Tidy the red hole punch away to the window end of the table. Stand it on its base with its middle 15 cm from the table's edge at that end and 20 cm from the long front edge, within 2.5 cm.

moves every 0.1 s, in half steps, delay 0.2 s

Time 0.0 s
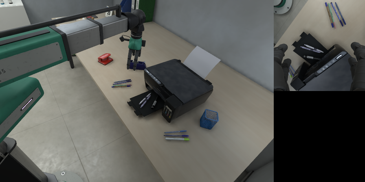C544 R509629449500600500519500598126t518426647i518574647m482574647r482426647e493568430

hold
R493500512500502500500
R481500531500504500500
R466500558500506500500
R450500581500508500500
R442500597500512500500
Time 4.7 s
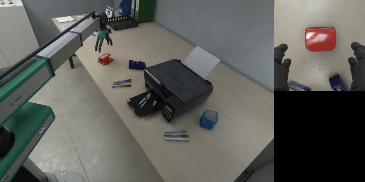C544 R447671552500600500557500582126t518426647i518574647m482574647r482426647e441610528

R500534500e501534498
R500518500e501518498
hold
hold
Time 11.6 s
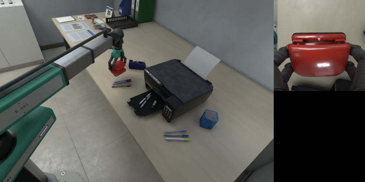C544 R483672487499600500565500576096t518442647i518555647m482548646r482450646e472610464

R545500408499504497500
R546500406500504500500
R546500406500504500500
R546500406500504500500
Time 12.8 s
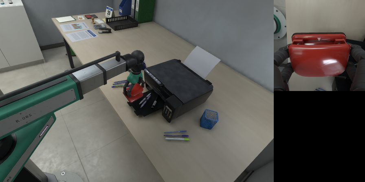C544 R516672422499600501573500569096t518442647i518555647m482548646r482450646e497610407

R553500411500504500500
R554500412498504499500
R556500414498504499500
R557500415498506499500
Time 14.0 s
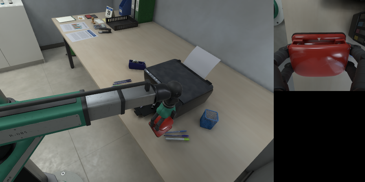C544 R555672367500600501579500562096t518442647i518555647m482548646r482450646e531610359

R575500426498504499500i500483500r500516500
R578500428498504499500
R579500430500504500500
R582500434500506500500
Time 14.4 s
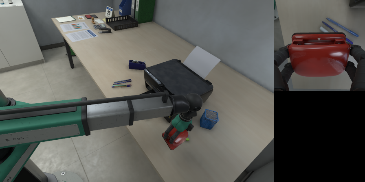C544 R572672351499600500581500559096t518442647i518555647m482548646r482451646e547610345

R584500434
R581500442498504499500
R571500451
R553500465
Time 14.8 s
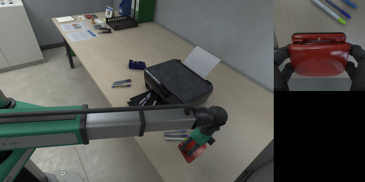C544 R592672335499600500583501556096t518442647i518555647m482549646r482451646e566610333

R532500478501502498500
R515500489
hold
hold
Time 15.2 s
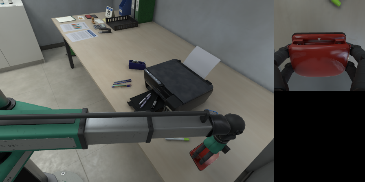C544 R599672331500600501583500555096t518442647i518555647m482549646r482451646e574610328

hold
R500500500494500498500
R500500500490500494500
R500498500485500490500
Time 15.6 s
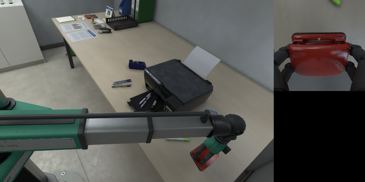C544 R599672331500600499583500555096t518442647i518555647m482549646r482451646e573610329

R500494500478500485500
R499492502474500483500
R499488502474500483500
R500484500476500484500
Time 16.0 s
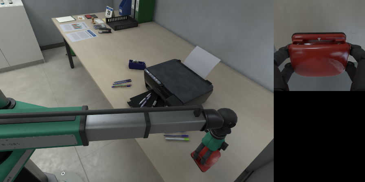C544 R599671330512597481583500555096t518442647i518555647m482549646r482451646e567610337

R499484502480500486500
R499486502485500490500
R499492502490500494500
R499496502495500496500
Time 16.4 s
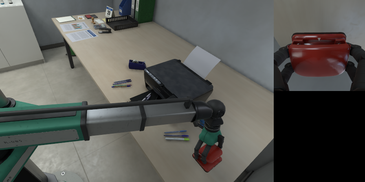C544 R599667330521592468583500555096t518442647i518555647m482549646r482451646e562610345

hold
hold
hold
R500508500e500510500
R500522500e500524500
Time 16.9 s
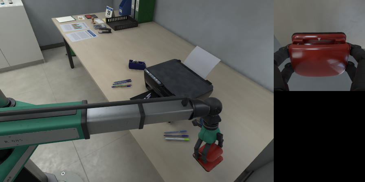C544 R599667330522592467583500555096t518442647i518555647m482549646r482451646e561610346

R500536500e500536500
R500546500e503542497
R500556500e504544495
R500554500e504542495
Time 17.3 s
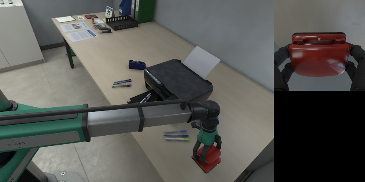C544 R599675330522592468583500555096t518442647i518555647m482549646r482451646e561617345

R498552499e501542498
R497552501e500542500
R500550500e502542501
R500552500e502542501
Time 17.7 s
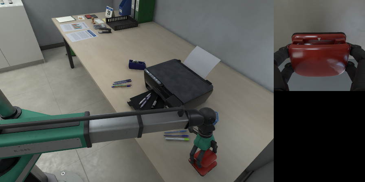C544 R599684330521592468583500555096t518442647i518555647m482549646r482451646e561628345

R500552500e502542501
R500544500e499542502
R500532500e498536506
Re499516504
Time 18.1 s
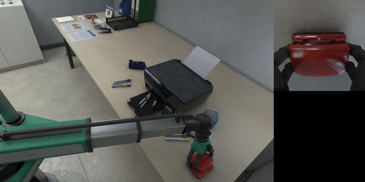C544 R599694330522592468583500555096t518442647i518555647m482549646r482451646e561638345

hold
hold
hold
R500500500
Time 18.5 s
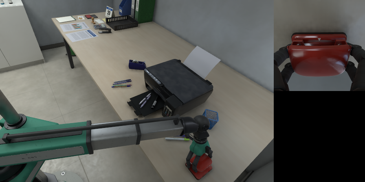C544 R599696330522592467583500555098t518442647i518556646m482551647r482450647e561639345

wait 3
Rt500508502i500486501m500486501r500512501
Rt500503501i500494501m500494501r500505501
Rt500499500i500501500m500500501r500500501
Rt500498500i500502500m500501500r500499500
Rt500497500i500503500m500502500r500498500
Rt500497500i500504500m500502500r500497500
Rt500491500i500511500m500513500r500486500
Rt500489500i500520499m500524499r500476499
Rt500492501i500519499r500479499
Rt500494500i500508500m500511499r500490499
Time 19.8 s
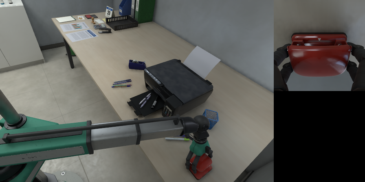C544 R599696330522592467583500555126t518430647i518572646m482570647r482430647e561639345

Ri500498501m500501501
Rm500498501r500502501
hold
hold
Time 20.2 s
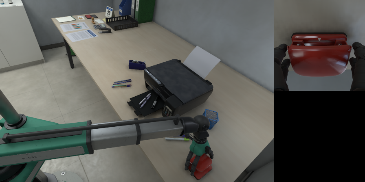C544 R599696330522592467583500555126t518426647i518574647m482575647r482426646e561639345

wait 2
R500498500
R500490500e501490498
R500476500e501476498
R500462500e500464500
R500452500e497458501
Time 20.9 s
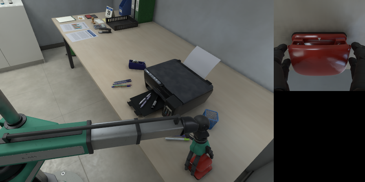C544 R599694330522592467583500555126t518426647i518574647m482574647r482426647e561637345

R500444500e496456505
R500444500e496458505
R500446500e497458501
R500446500e499458502
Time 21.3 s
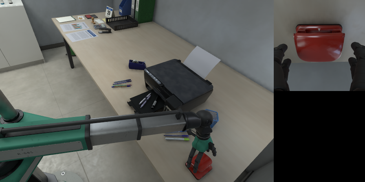C544 R599683330523591466583500555126t518426647i518574647m482574647r482426647e561627346

R500446500e499458502
R500448500e500458500
R500448500e500458500
R500448500e500458500
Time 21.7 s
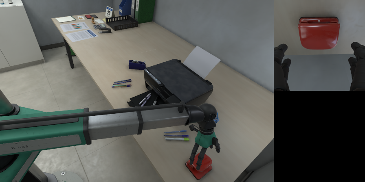C544 R599674330523591466583500555126t518426647i518574647m482574647r482426647e561617346

R500452500e501458498
R500460500e505458493
R500476500e502472494
hold
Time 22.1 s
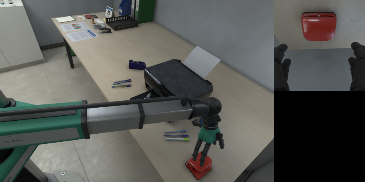C544 R599663330522592467583500555126t518426647i518574647m482574647r482426647e561607346

hold
hold
hold
hold
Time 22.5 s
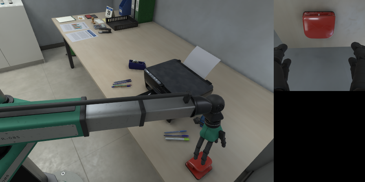C544 R599663330522592467583500555126t518426647i518574647m482574647r482426647e561606345

hold
hold
hold
hold
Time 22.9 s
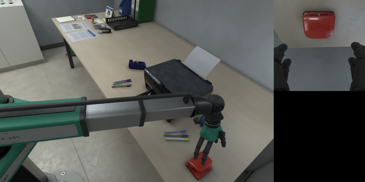C544 R599663330522592467583500555126t518426647i518574647m482574647r482426647e561606345

hold
hold
hold
hold
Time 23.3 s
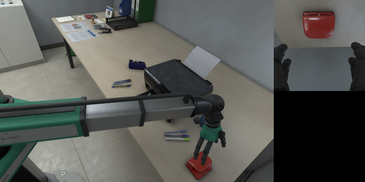C544 R599663330522592467583500555126t518426647i518574647m482574647r482426647e561606345

done
